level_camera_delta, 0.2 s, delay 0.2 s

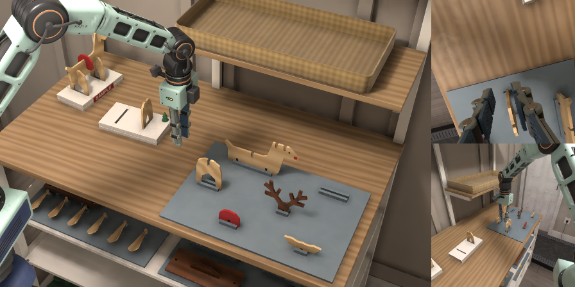R -89 1101 1273, 0 100 0, 45 0 89, 28. Base. Camera 2085, 0 67 75, 100 0 0

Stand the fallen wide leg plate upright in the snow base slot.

R501500500 B488444500
